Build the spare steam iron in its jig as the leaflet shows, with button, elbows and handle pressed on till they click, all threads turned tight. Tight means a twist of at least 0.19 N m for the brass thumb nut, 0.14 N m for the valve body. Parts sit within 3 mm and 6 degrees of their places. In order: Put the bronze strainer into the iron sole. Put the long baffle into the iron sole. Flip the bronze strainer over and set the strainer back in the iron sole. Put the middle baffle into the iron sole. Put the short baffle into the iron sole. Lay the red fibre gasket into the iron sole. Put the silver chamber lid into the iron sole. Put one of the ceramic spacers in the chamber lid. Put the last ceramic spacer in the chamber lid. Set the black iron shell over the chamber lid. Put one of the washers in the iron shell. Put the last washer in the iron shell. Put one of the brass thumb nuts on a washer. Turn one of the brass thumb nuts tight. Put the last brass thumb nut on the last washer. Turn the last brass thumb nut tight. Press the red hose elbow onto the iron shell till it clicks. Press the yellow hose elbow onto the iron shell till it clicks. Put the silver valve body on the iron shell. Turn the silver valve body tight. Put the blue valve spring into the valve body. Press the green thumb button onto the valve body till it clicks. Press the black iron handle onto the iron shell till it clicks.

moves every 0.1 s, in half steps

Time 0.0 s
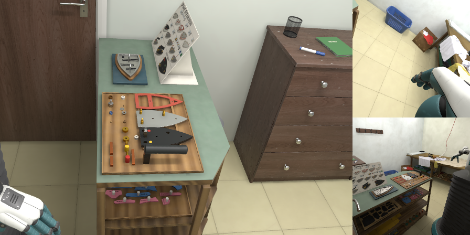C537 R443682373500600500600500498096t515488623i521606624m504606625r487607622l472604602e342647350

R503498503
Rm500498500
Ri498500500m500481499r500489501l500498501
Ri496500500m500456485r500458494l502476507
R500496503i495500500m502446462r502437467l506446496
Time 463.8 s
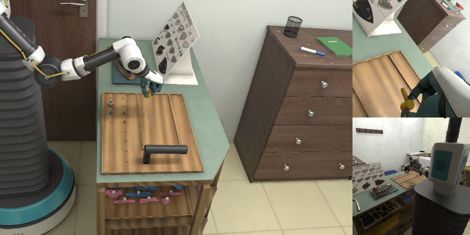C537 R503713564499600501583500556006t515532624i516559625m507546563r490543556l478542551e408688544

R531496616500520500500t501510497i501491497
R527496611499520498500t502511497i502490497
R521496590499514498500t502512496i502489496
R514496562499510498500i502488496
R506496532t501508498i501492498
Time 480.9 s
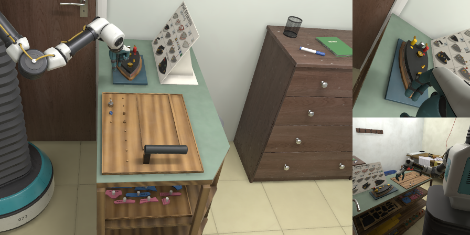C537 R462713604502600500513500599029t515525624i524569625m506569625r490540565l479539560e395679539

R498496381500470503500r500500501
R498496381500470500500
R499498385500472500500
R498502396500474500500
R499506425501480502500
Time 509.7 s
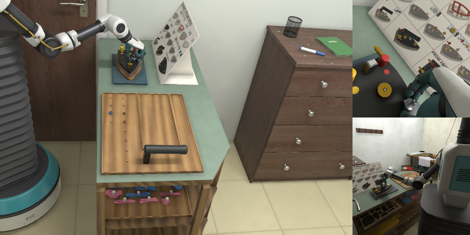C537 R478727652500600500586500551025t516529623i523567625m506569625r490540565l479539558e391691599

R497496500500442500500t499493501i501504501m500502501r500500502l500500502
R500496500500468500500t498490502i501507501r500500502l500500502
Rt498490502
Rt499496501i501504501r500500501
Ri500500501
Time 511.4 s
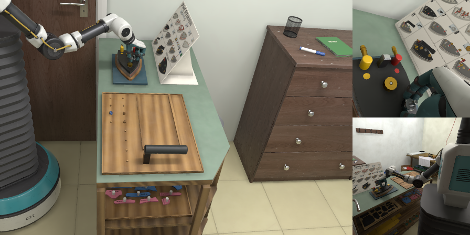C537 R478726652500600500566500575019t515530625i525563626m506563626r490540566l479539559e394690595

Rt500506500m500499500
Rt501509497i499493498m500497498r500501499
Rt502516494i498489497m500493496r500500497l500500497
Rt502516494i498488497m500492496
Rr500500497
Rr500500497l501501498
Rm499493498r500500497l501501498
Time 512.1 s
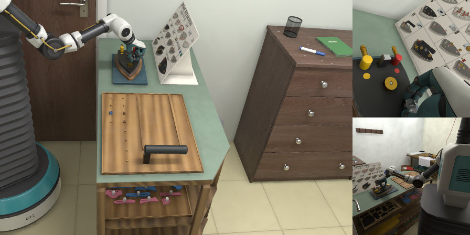C537 R478727652500600500566500576016t515532624i525562626m506563625r491540562l479540556e394690595

Rr500500497l501501498
Rr500500497l500500498
hold
R497496500499504498500r499501498l500500498
R497496500500520500500
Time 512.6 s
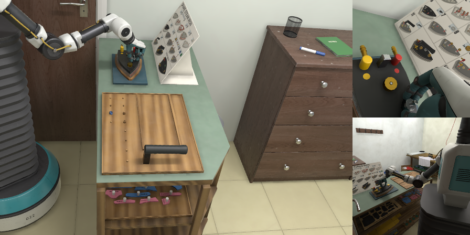C537 R478727652500600500567500574016t514532624i525562626m506562625r490540558l479541552e394690595

R497496500500540500500
R497496500498552501500r500501499l500501499
R496496501497554500500
R497496500499554498500t505518494i497490497m500490496r500501499
R499498498499554498500t505520494i497490497m500488495r500501499
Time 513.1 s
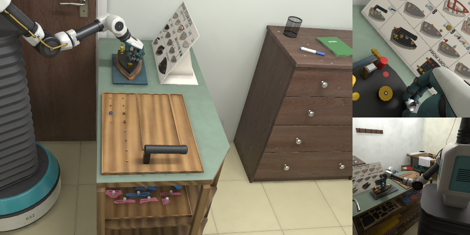C537 R478727653500600500592500539014t512532624i524559625m506564626r490542557l478542551e389691601

R497498497500554500500t506522492i497489496m500487494
R497496497500552500500t508522492i498490496m499486494r500501499
R499496496499542498500
R497496500500494500500i498491497
hold
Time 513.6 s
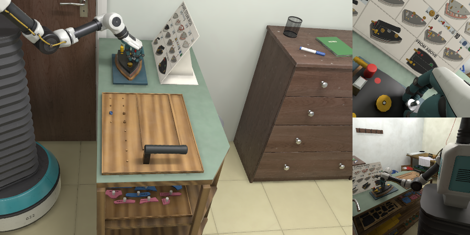C537 R478727653500600501598500519013t511533624i525558625m505564625r490543556l478542551e386690606

Rt511521493
hold
hold
R497496500500516500500
R497496500500530500500
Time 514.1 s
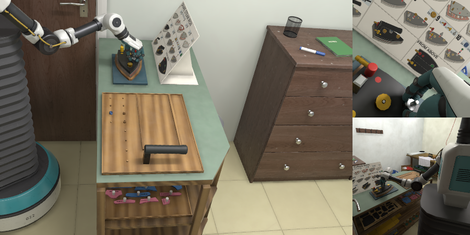C537 R478727653500600501599500514013t512533624i525558625m505564625r490543556l478542551e387690606

R497496500500526500500
hold
Rt511521492i497490496
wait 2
Rt506511497i498495498m500493497
Rt499500500i500501500m500499500
Rt500498500i500502500m500502500
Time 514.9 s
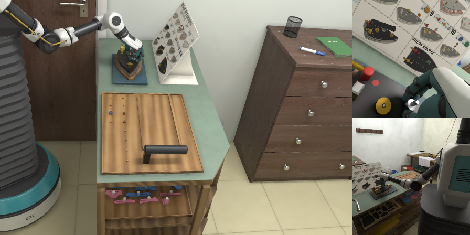C537 R478726653500600501600500507016t511532624i525559625m505565626r490543556l478542551e386690607

Rt500496500i500504500m500504500
Rt502492500i500510500m500508499r500499502l500499501
Rt502493500i500511499r500497503l500499504
Rt502495500i499509500m501501500r500498506l500499503
Rt502498500i499502500r500499504l501499505
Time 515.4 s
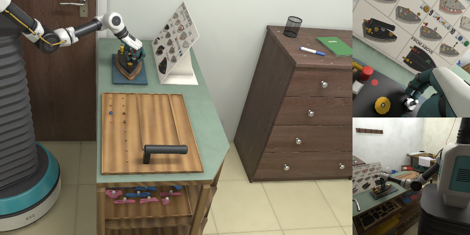C537 R478727653500600501600500506033t514524624i525572625m506572625r490540561l478540555e386690607

Rr500500503l501499504
Ri499498500m500499500r500500502l501499504
Rr500500502l500500502
Rr500500502
Rr500500502l500500501
R498494501r500500502
R498484501
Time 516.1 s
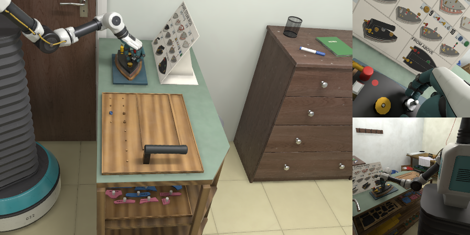C537 R478726653500600501600500506032t515523624i523570625m506570625r490540565l479539560e386690608

R497470500
R497448500499500498500
R497434500497500500500
R497438500
R496456501
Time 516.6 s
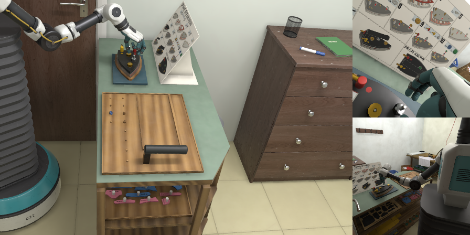C537 R478715653500600500600500506032t515523624i523570625m506570625r490540566l479539560e388688609

R496476501
hold
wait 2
Rt500499501i500502501m500499499
R498496501t500492502i499510502m499491494
Rt500480502i496523502m499481479
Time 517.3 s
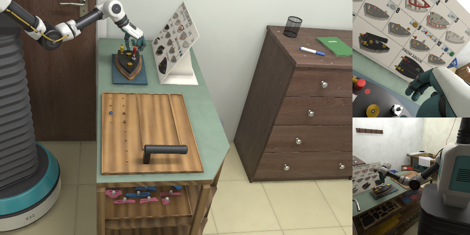C537 R478713653500600500600500506035t515521625i523574626m506567623r490540566l479539560e388687610

Rt500471499i493529498m500476461
Rt501474497i494523496m501485460
Ri496512497m501496477
Rt500493498m501498492
Rm500499495
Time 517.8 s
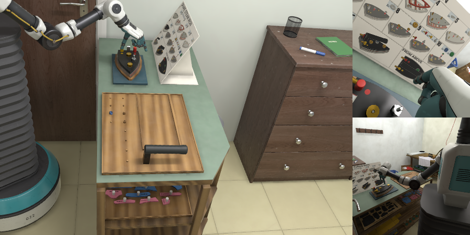C537 R478713653500600500600500506071t515489623i516605624m506544578r490540566l479539560e388687610

hold
hold
hold
R495496485500492500500t500510502i499495501
R493496467500480500500t500517502i499488501
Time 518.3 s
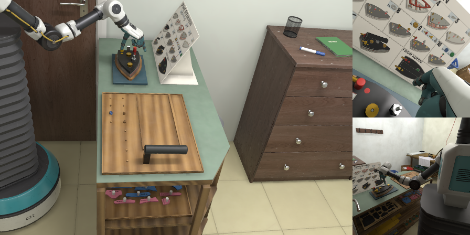C537 R477713652500600500600500510063t515493624i515599626m506543574r490540566l479539560e388687609

R489498441500464500500t500515501i500489500
R488496424500452500500t500510500i500493499
R487496411500442500500t500510499i500492499
R486496410502440499500t500512500i500488500
R485496408500440500500t500512500i500488500
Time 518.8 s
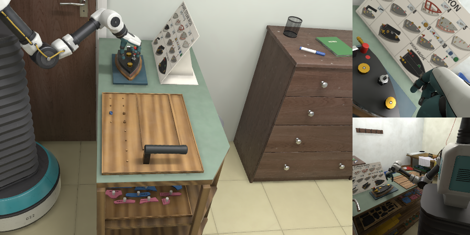C537 R475713632500600500586500551033t515514625i515581625m506543574r490540566l479539560e391695584

R484496411500440500500t500510500i500488500
R484494411500438500500t500509500i500488500
R484496411500438500500t500508500i500490500
R485496408501440502500t500502500i500495500
R485498408501440502500t500504500i500497500
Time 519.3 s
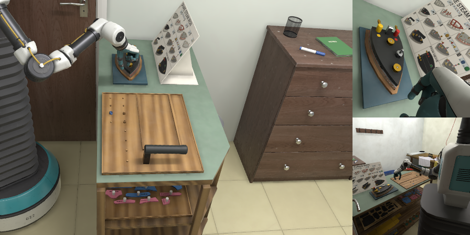C537 R471713609501600500548500588016t515525625i515567626m506543574r490540566l479539560e399685544

R486496410501440502500t500503499i500496499
R486496410500440503500t501511497i501488497m500500498r500501498l500500498
R489494410500442503500t500504499i500496499m500501500r500501500l500500499
R489496407500442500500t500508498i501492498m500500498r500500498l500500498
R490496408500442500500t499495502i499507502m500500502r500500501l500500501
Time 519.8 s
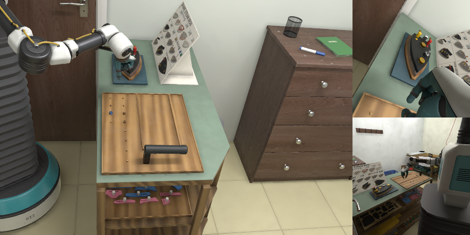C537 R468713587501600499499501600002t515534623i516558623m506543572r490540564l479539558e404658520

R489496407500440500500
R487496408501440502500
R487496408501440502500
R486500412498444501500
R486502419498448501500
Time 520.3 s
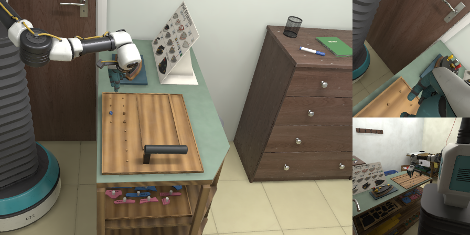C537 R465713565501600500451500587012t515528625i515566626m506543575r490541566l478539559e407649518

R489508441498462501500
R493512464498476501500
R495510485
hold
hold
R497496500500500500500
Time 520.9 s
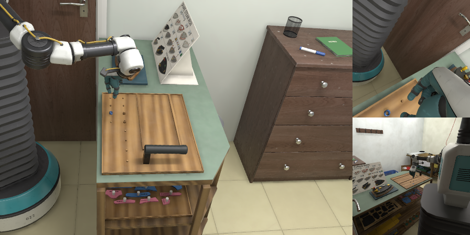C537 R464715558500600500438500579012t515528625i515566626m506543575r490541566l478539559e407652520

hold
hold
R497518503
R495540504
R495570504
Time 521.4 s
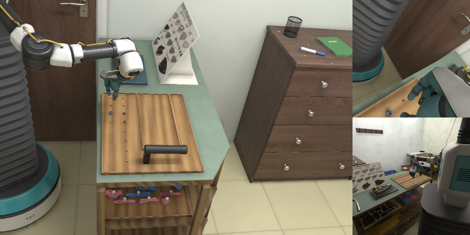C537 R464719558500600500438500579012t515528625i515566626m506543575r490541566l478539559e407656521

R496584501
R496580501500498500500
R498560501
R498536501
R496520501
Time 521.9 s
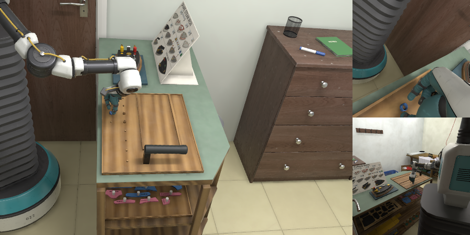C537 R464736558499600501438499578012t515528625i515566626m506543575r490541566l478539559e406669531

R497508500
R498504501
R498500501
hold
hold
R496496501
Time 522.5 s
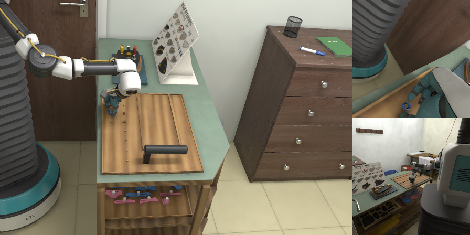C537 R464738558500600500437500578012t515528625i515566626m506543575r490541566l478539559e406670532

R496496501497502500500
hold
hold
hold
R497496503t500507500i500494500
hold
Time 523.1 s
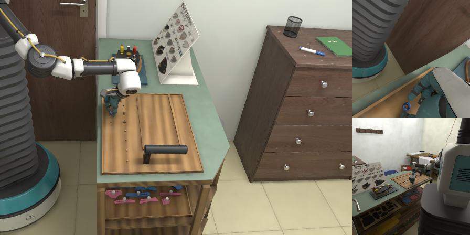C537 R464738558500600499438501579010t515529625i515565626m506543575r490541566l478539559e406670532

Rt501507500i501493500
Rt500506500i501493500
Rt500502499i500496499
Rt501506498i501494498m500500499
Rt501509497i501492497m500500497r500500497l501500497
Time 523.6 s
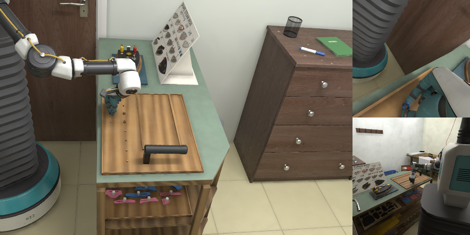C537 R464738559500600499438501579003t515534625i516559626m506543575r490541566l478539559e406670532

hold
Rt501509497m500500497r500500497
Rm500500497r500500497l500500498
Rm500500497l500500498
Rm500500497r500500497l500500498
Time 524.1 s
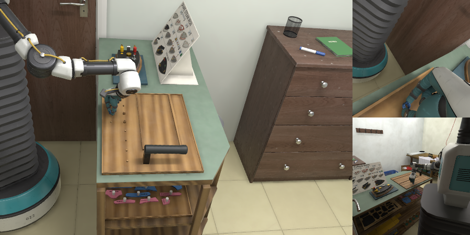C537 R464738559500600499438501579002t515535624i516559626m506544569r491540561l479539555e406670532

Rm500500497l500501498
hold
Rm500500497r499501498l500501499
hold
R497496503
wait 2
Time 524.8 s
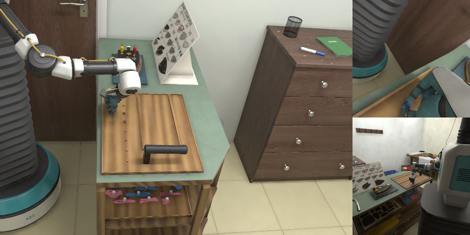C537 R464738559500600499438501579002t515535624i516559626m506544565r490541558l478541553e406670532

hold
R496488501
R496480501
R498466501
R498454501
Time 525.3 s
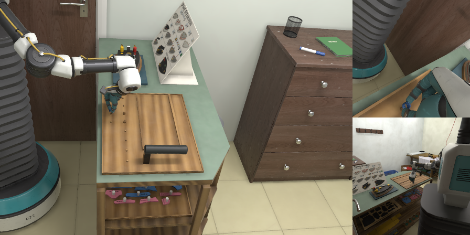C537 R464734559500600499438501579002t515535624i516559626m506544565r490541558l478541553e406668529

R497428500501500502500
R496406501
R499396508501502502500
R501406523500506500500
R504434551500514500500
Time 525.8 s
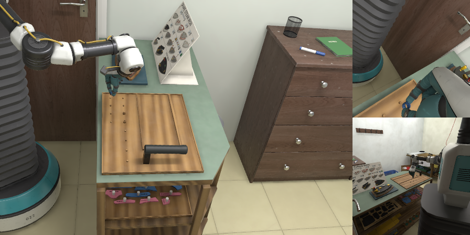C537 R464713561499600499440500580002t515535624i516559626m506544565r490541558l478541553e407653520

R511462580502520499500
R513486602503526500500
R515494610501528502500
R515496613500530500500
R515496613500530500500
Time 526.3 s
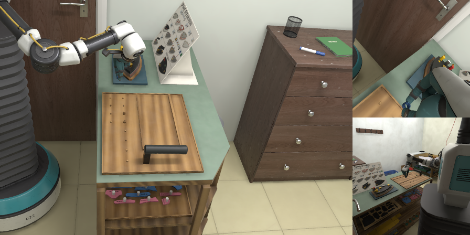C537 R468710587499600500460499592002t515535624i516559626m506544565r490541558l478541553e409664531

R515496613500530497500
R515498613502530499500t501508498i501491497m500501499r500501499l500501499
R515496613499530498500
R515496610500530500500
R514496612499528498500
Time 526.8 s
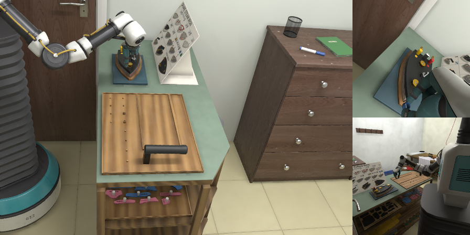C537 R473710615499600500485499599003t515534624i516558626m506545564r490542557l478542552e410678554

R514498612500530497500
R514496612500530497500
R514496612502530499500
R514496609500528500500
R513496605499528498500
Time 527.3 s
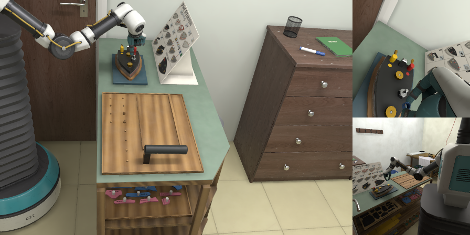C537 R477710642498600500510500600003t515534624i516558626m506545564r490542557l478542552e409681582

R510496583500522497500
R506496556500514497500
R502498524500508497500
R499496508
hold
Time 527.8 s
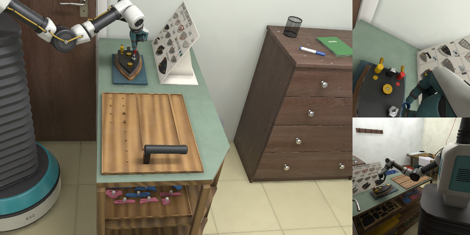C537 R479710653500600500519500598003t515534624i516558626m506545564r490542557l478542552e407679594

hold
R497508500
R497520500
R496528498498500501500
R496524498
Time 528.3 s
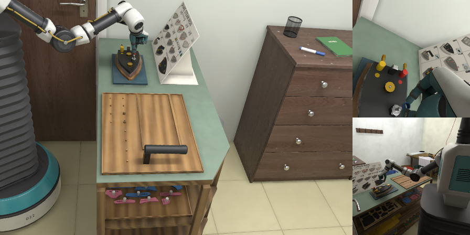C537 R479714652499600500519500598003t515534624i516558626m506545564r490542557l478542552e407680594

R497516500
R497508500
R496502501
R496498501
hold
hold
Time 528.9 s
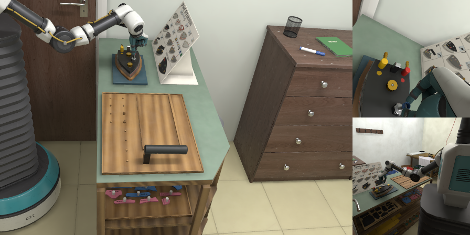C537 R479717652499600500519500598003t515534624i516558626m506545564r490542557l478542552e406680594

R497498500
R498500501502500499500
R498502501
R497502500
R497504500
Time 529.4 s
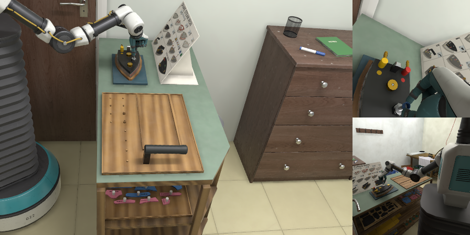C537 R479718653500600501519500598003t515534624i516558626m506545564r490542557l478542552e406681594

R497506500
R497506500
R497508500
R497508500
R496510501
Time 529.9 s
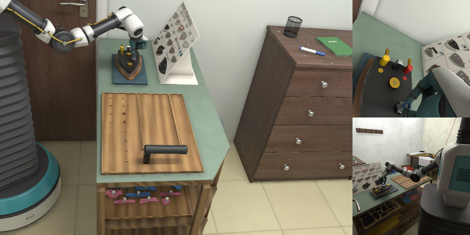C537 R479720652500600501519500598003t515534624i516558626m506545564r490542557l478542552e406681594

R496508501
R497508500
R497504500
hold
R497498500
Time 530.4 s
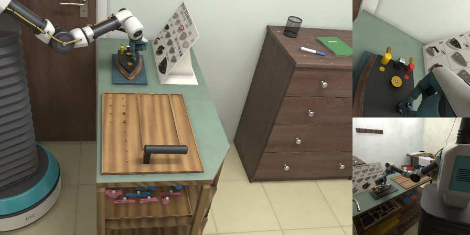C537 R479722653500600501519499598003t515534624i516558626m506545564r490542557l478542552e405681594

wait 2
Rt502506498i501494498
Rt500502500i500498500
Rt500499500i500501500
Rt500497500i500503500
Rt500495500i500505500
Rt500495500i499506500m500500502r500499504l500499502
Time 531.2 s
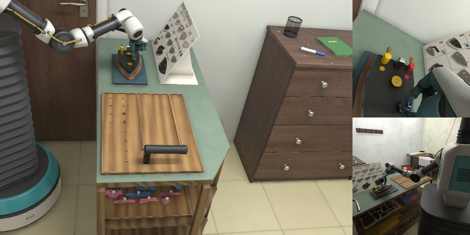C537 R479723652500600501519500598007t515531625i516561626m506545564r490542557l478542552e405681594

Rt500498500m500497505l501497503
Ri499502500m500499504l500499503
Rr500500502l500500502
Rm500500502r500500502l500500502
Rm500500502r500500502
Rm500500502r500500502l501500502
Rm500500502r500500502
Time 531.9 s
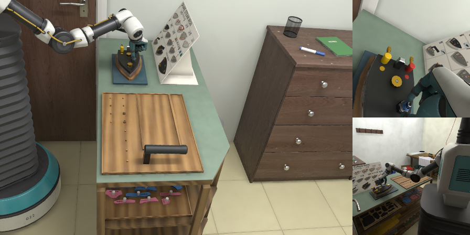C537 R479723652500600501519499598011t515529625i515565626m507543571r490541564l478540558e405681594

Rm500500502r500500502l501500502
R497492500m500500502
R497482500m499500502r500499501
R497468500m499500502r500499501
R497454500l500500501
R497452500m500501501
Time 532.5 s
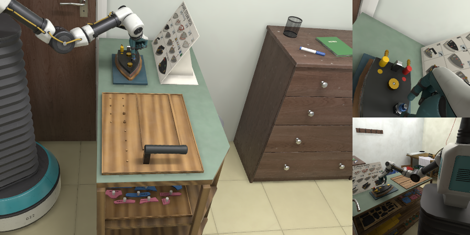C537 R479718652500600501519499598011t515529625i515565626m506543574r490540566l479539559e406681594

R498460501
R497474500498500501500
R497486500
hold
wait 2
Rt500496501i500505501
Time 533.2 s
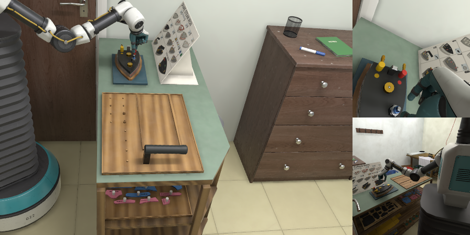C537 R479713652499600500519500598011t515529625i515565626m506544574r490540566l479539560e407680595

Rt500483502i499519502
Rt500470501i500531500
Rt500466498i500532497
Rt500476496i501521496
hold
